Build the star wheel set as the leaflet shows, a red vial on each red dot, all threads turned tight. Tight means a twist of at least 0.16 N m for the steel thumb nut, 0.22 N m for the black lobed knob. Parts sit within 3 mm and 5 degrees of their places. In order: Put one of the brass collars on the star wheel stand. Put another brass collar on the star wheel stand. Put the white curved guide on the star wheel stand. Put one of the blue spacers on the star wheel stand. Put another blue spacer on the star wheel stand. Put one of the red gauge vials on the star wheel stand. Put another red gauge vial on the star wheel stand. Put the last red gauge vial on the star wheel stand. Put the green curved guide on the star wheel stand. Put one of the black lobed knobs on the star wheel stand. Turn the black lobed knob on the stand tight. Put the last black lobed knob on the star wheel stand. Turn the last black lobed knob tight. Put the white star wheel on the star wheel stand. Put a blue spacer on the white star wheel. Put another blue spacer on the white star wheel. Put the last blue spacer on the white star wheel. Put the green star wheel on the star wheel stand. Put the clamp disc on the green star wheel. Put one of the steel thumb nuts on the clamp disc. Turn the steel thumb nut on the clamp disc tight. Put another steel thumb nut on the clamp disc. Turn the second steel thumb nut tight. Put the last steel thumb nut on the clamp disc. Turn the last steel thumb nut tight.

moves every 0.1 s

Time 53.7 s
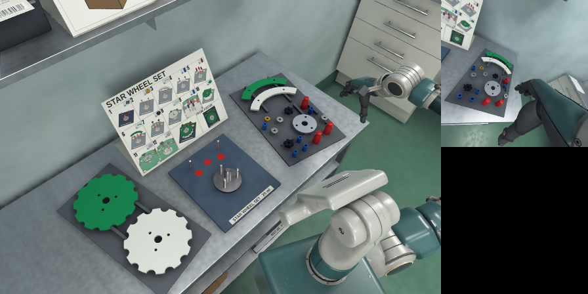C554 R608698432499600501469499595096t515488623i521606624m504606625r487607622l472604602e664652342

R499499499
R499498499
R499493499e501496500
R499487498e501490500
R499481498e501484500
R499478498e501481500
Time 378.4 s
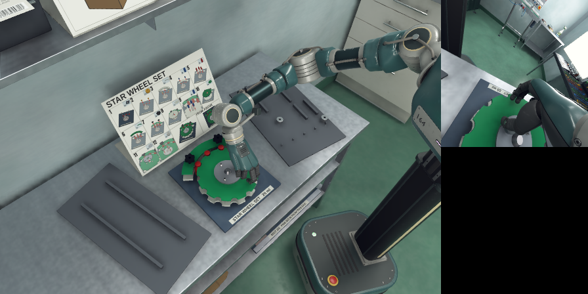C554 R522738392499600499556500417039t524518624i523572625m506573625r490541566l479538559e571682461

R492499485t493509499
R486499491t491505500
R485500499t490500500
R488500506t492497500
R493499510t496495500
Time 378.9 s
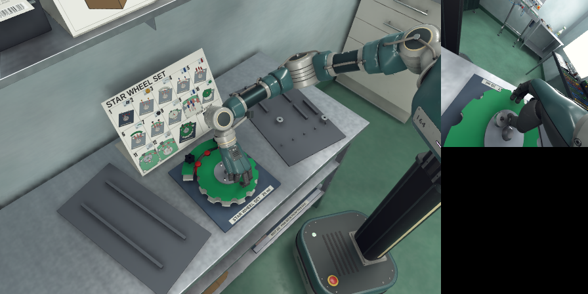C554 R516738390499600499556499417030t512527623i523572625m506573625r490541566l479538559e567682455

R496499511t499494501
R500499511t501494501
R505500511t502495501
R509500509t504495501
R513500505t506497501
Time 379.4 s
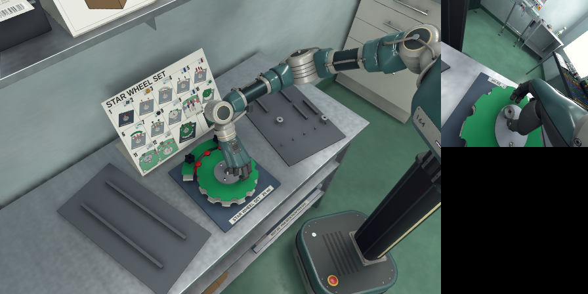C554 R516738395498600499556500417039t509518624i523572625m506573625r490541566l479538559e568681459

R515500500t508500501
R515500494t508503501
R512500489t506506500
R510500486t504509499
R507500487t501511499
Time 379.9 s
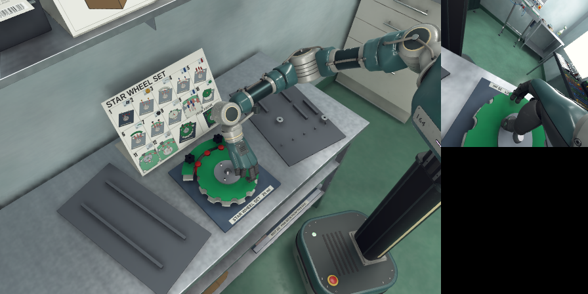C554 R522738393499600499556500417043t521515625i523572625m506573625r490541566l479538559e571682461

Rt497512499
R501499494t494510499
Rt493507499
Rt492504499
Rt492501499
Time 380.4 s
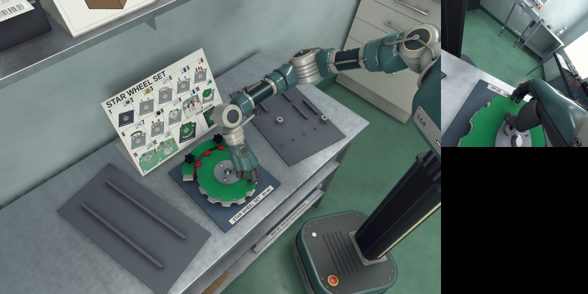C554 R522738392499600499556500417030t519528624i523572625m506573625r490541566l479538559e571683460

Rt492499499
Rt492496500
Rt493494500
Rt494492501
R499500497t494491501
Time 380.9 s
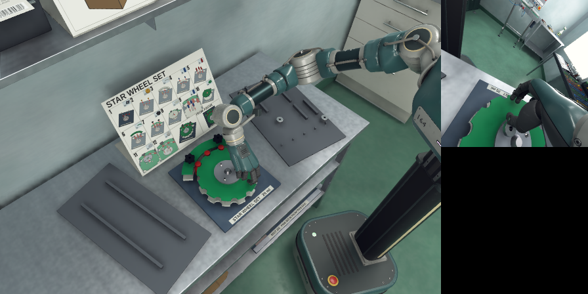C554 R523738391499600499556500417029t515528623i523572625m506573625r490541566l479538559e571683460

R496500492t494490501
R492500489t494489501
R487500492t494488501
R486500499t495489501
R488499505t498489501
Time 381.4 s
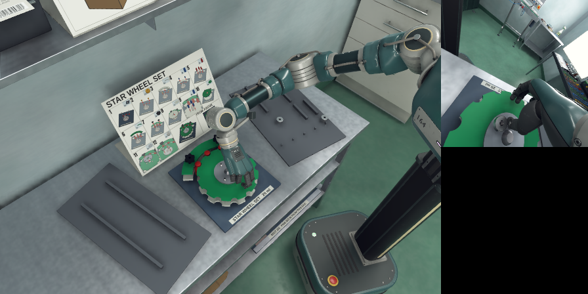C554 R518738388499600499556500417036t510521624i523572625m506573625r490541566l479538559e568683455

R492499509t501492501
R496498510t504502500
R498499510t505501500
Rt505500501
Rt506498501
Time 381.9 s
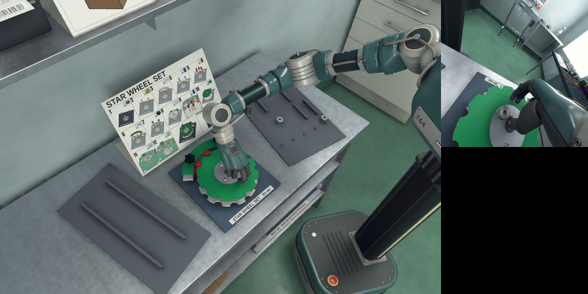C554 R515738393499600498556499417034t512523624i523572625m506573625r490541566l479538559e567682456

Rt506497501
Rt506496501
Rt507496501
hold
Rt506499500
